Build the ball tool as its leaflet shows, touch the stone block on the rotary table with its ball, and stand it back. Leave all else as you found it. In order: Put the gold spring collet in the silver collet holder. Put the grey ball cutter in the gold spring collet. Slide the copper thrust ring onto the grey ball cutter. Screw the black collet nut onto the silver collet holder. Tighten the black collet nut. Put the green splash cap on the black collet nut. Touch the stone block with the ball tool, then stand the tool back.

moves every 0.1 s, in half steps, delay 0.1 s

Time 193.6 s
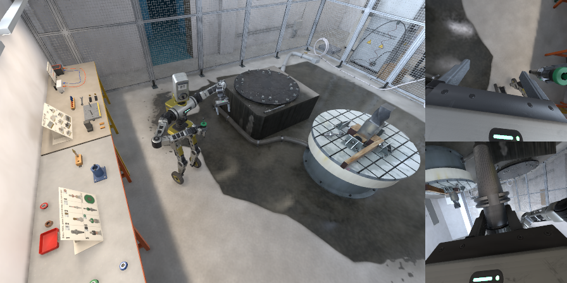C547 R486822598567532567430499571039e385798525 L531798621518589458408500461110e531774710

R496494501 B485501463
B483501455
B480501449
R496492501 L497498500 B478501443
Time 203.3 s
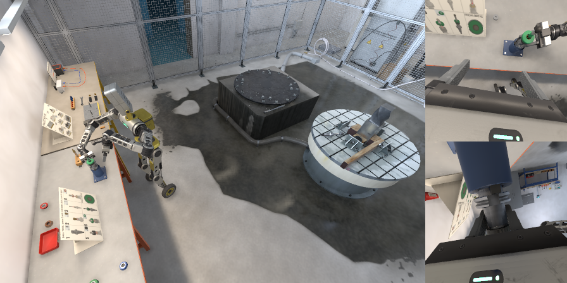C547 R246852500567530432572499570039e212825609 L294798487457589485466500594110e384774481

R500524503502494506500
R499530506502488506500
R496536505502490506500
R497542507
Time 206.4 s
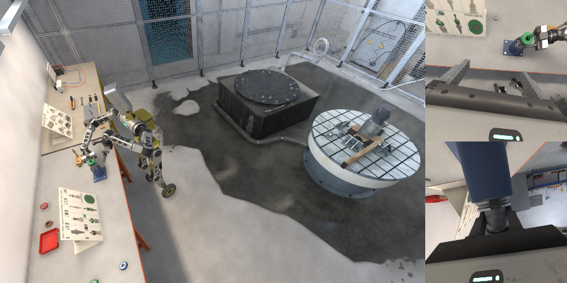C547 R245856501559534427578501563039e211825612 L294798486457589485466500594110e384774481

hold
R496538508505502504531
hold
hold
hold
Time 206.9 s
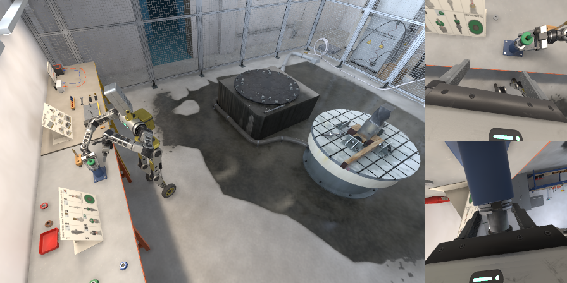C547 R245860502558535427578500562071e212826613 L294798486457589485466500594110e384774481

R501504504
R494500512
R483492524
R466476543
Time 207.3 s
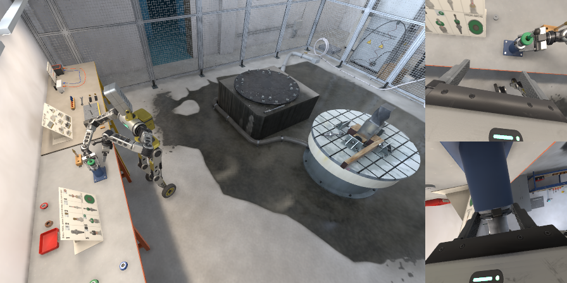C547 R243860504558536427578501562070e211825615 L294798486457589485466500594110e384774481

R455460558
R451444563
R455436561
R458432556
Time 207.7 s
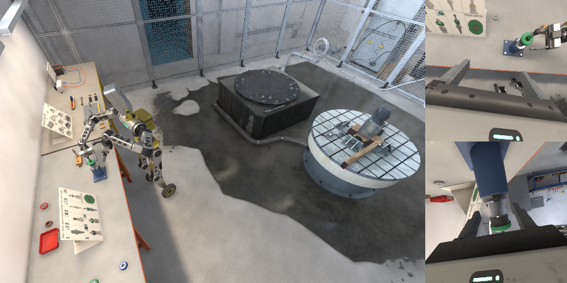C547 R233849517557536427578501562070e208819628 L294798486457589485466500594110e384774481

R461434549e495460545
R471448535
R482466523
R492486510
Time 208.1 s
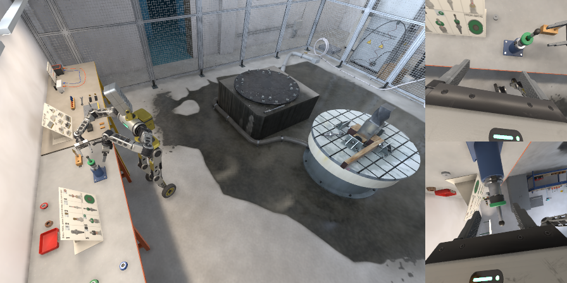C547 R227838525558537427578501562070e208812636 L294798486457589485466500594110e384774481

R498496504
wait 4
R499502498
hold
R499502498
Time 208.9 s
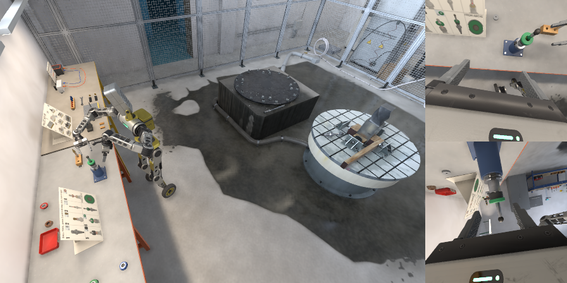C547 R226837525558536427578501562070e208812636 L294798486457589485466500594110e384774481

hold
hold
hold
hold
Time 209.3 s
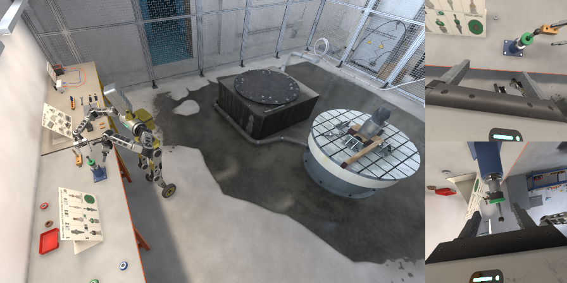C547 R226837525558536427578501562070e208812636 L294798486457589485466500594110e384774481

hold
hold
hold
hold
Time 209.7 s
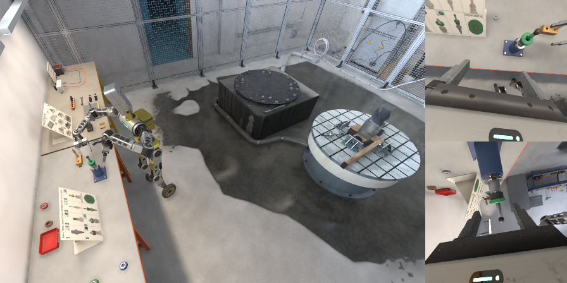C547 R226837525558536427578501562070e208812636 L294798486457589485466500594110e384774481

done
